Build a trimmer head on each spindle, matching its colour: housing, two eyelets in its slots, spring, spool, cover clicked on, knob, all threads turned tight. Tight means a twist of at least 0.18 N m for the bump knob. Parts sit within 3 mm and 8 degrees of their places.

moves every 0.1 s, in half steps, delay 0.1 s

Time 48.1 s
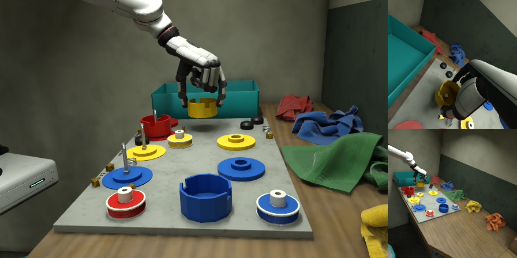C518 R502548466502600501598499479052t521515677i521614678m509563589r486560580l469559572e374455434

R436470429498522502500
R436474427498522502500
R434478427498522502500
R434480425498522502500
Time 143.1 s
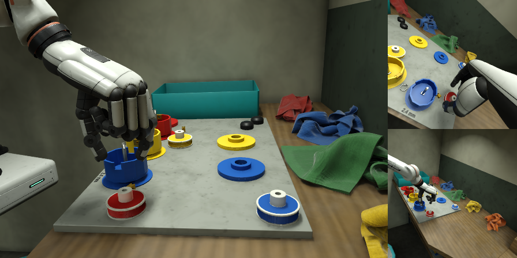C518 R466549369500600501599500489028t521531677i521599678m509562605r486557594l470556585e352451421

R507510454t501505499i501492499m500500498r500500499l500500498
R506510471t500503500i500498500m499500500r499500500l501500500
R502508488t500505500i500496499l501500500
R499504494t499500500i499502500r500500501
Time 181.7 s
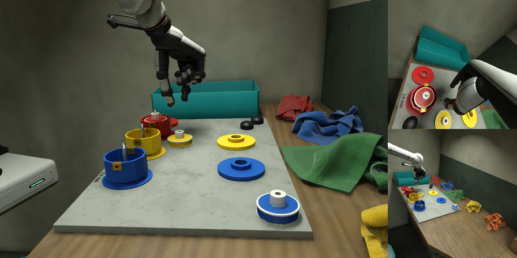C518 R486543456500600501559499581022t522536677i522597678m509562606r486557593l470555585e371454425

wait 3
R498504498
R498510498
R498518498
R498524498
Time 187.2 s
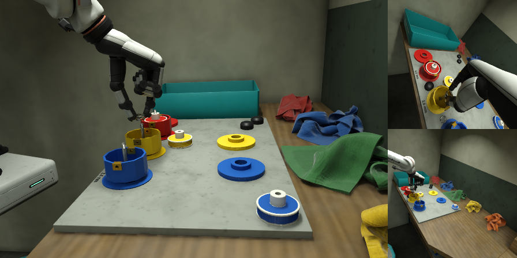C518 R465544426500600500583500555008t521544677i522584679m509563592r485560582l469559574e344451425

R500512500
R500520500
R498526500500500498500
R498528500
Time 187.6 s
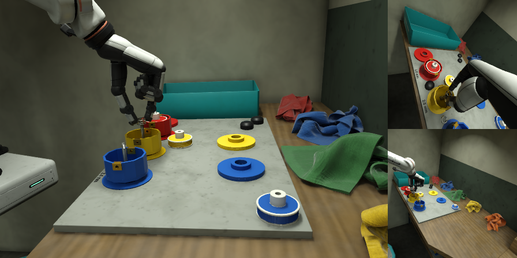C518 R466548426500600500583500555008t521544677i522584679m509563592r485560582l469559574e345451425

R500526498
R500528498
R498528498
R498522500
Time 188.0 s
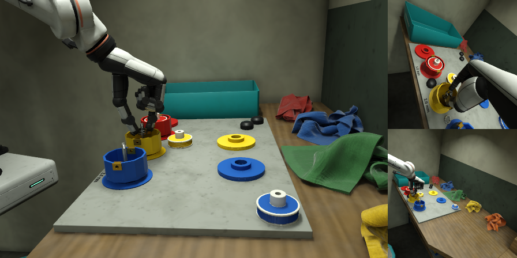C518 R466554426501600500583499555008t521544677i522584679m509563592r485560582l469559574e347451424

R498514500
R498506500
R498502498
R500500498
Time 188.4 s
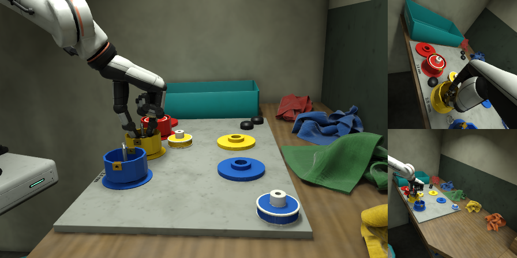C518 R466557426501600500583499555008t521544677i522584679m509563592r485560582l469559574e349451424

hold
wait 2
Rt500504499i500496499
Rt499500500i500499500
Rt500499500i500501500
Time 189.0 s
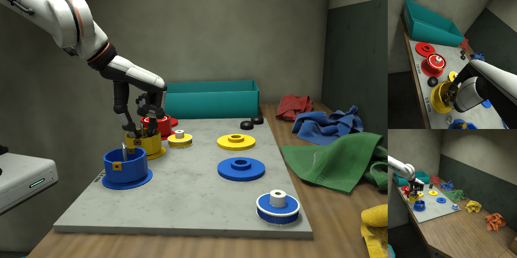C518 R466557426501600500583499555008t521544677i522584679m509563592r485560582l469559574e349451424

Rt500498500i500502500
Rt501498500i500502500
Rt500497500i499503500
Ri499504500m500500501r500499501l500499501
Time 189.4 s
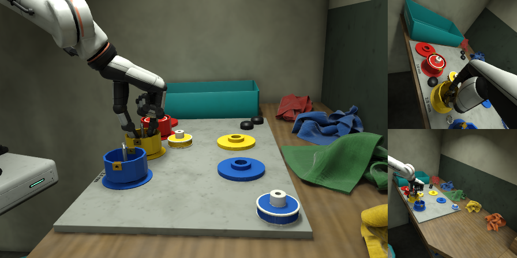C518 R466557426501600500583499555012t521541677i522586679m509563592r485560582l469559574e349451424

Rt500501500i499504500m500499507r501497504l500500503
R498496500t500503500r501496505l501497507
R498484500m499501506r500499508l501499505
R500468500t500500499i500502499m499500503
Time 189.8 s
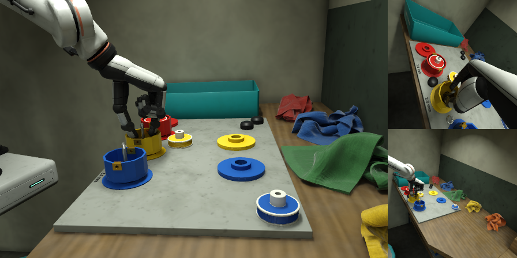C518 R466557426501600500583499555013t521542677i521590679m509562598r486556586l469557579e349451424

R502448500t500494500i500506499m500500503r500501505l500500502
R507436503m500500503r500500503l500500502
R524446512m500500503r500500503l500500502
R542466522m500500503l501500502
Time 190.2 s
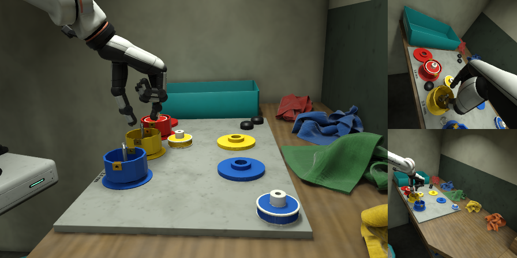C518 R467545427501600500583499555020t521537677i522596678m509563602r486557592l469557582e346451425

R551494527l501499501
R553512528m500499502l501499501
R555526530502500500500
R553532528l500499501
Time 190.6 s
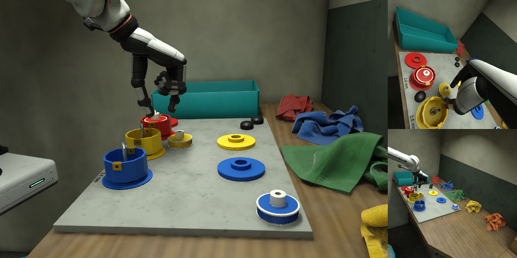C518 R480546433500600500583500555021t521536677i522597678m509562606r486557594l470556584e358451423

R542530522
R526522514
R511514506
R502506502
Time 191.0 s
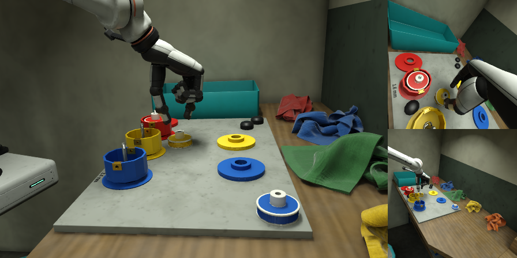C518 R487551437500600500583500555021t521536677i522597678m509561606r486557594l469555584e365452423

hold
R498500498
R498500498
hold
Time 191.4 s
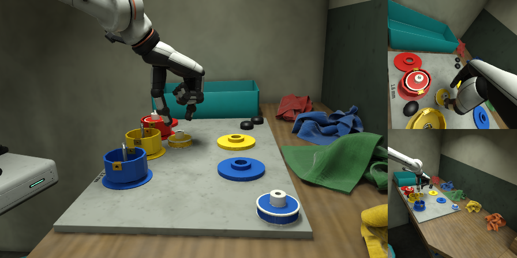C518 R487551437501600500583499555021t521536677i522597678m509561606r486557594l469555584e365453423

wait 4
R498504500
R498510500
R498516498
R498522498
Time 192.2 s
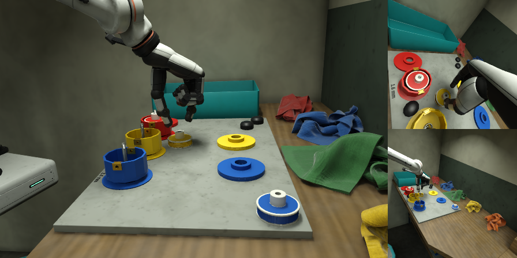C518 R487553437501600500583499555021t521536677i522597678m509561606r486557594l469555584e366453423

R498524498
R498524498
R498518498
R498514498t500504500i500498500
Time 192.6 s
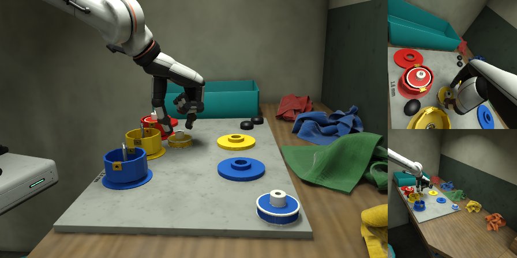C518 R487558437500600501583499555021t521536677i522597678m509561606r486557594l469555584e368453422

R498506500t500506500i500496500
Rt500506500i500496500
R498498500t500505500i500495500
Rt500505500i500495500
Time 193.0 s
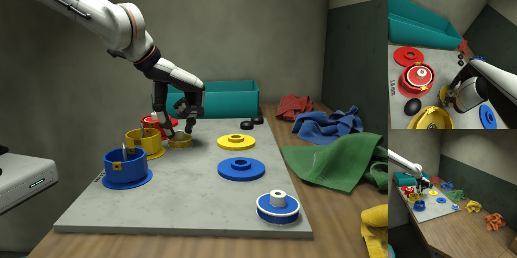C518 R487560437500600500583499555015t521542677i522594678m509561606r486557594l469555584e369453422

Rt500505500i500495500
Rt500505500i500495500
Rt500505500i500495500
Rt500502499i500498499
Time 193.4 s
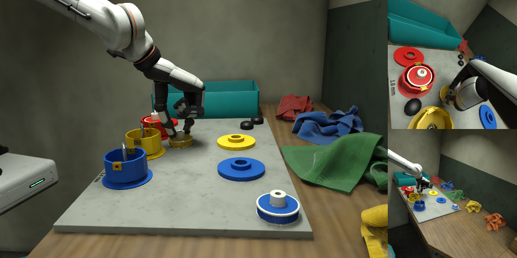C518 R487560437501600500583499555007t522547677i522588678m509561606r486557594l469555584e369453422

Rt500507498i501494498m500500498r500500498l501500498
Rt501512496i502489496m500499495r500500496l501501496
Rt501513496i502488497r500500496
Rt501513496m500500495r500500496l501501496
R498496498m500500495r500500496l501501497
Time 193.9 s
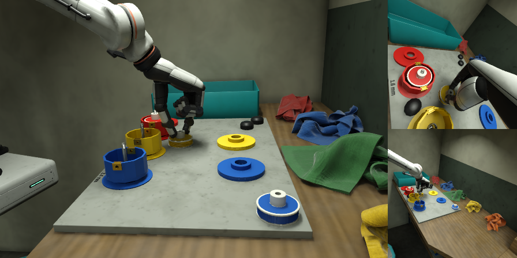C518 R487560437501600500583499555004t522548676i522587678m509561601r486557590l470556580e369453422

R498486498r500500496l501501497
R498472498i502487496m500500496r500501496l500501497
R491452495m500500496r500501496l500501497
R482438491
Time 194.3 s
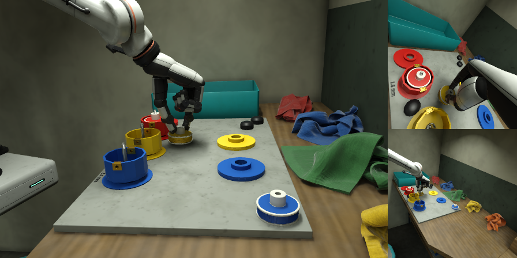C518 R486554437501600500583499555005t522548676i523587678m509561595r486558585l470558576e366453423

R469432484m500500496r499501496l500501497
R460436478
R449444473i501488496m500501497r499501497l500501498
R443456470
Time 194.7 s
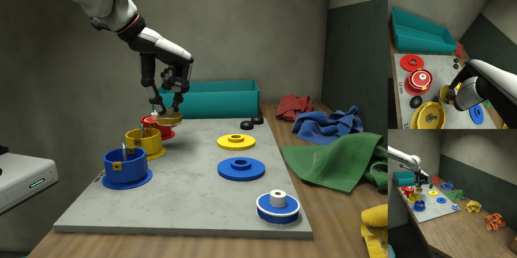C518 R478541432502600501583498555005t522548676i522587678m510562591r486558581l469559573e354451423

R438470467m500502498r500502499
R440484467
R454500477
R472510486r500502499
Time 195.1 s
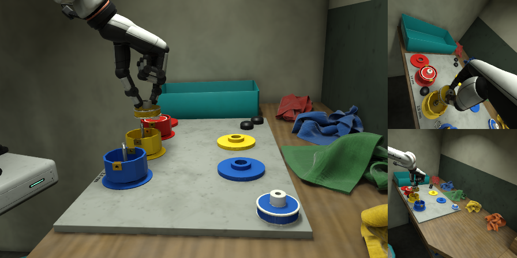C518 R467537427502600501583498555006t522548676i522587678m510564589r486560580l469559573e344451425

R487512492
R495508497
hold
hold
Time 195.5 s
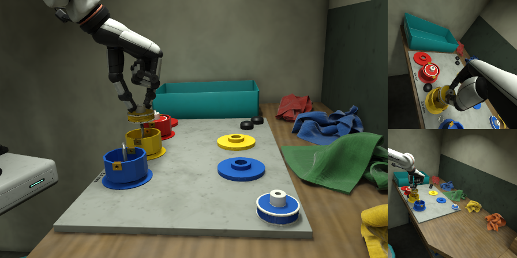C518 R465539425501600501583499555006t522548676i522587678m510564589r486561579l469559573e342451425

hold
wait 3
R498502498
R498506498
R498508498
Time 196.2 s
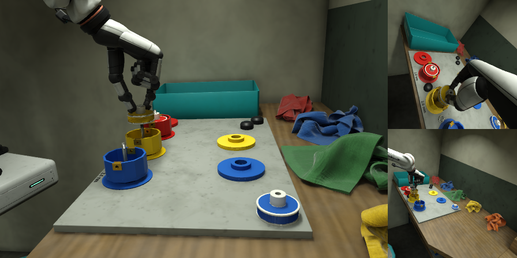C518 R465540425501600500583499555006t522548676i522587678m510564589r486561579l469559573e343451425

R498508500
R498508500
R498506500
hold
